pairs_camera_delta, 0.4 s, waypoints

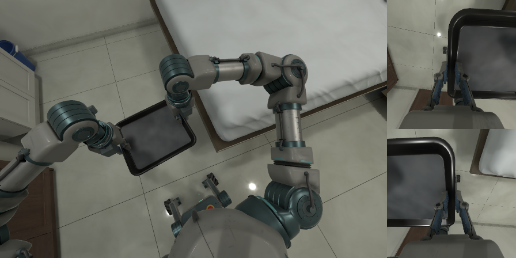R -40 -41 547, -1 37 93, 86 -47 19, 15. L -236 64 508, 0 36 93, 87 -47 17, 16. Base. Camera 1370, 0 -36 -93

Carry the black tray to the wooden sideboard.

R: position x=+0 y=+1 z=-1 rotation rx=+0.3 ry=+0.3 rz=-0.7 grip=-7 | L: position x=+0 y=+0 z=-1 rotation rx=-0.2 ry=-0.9 rz=-0.2 grip=-8 | base forward=+14 left=+95 turn_left=+7.2
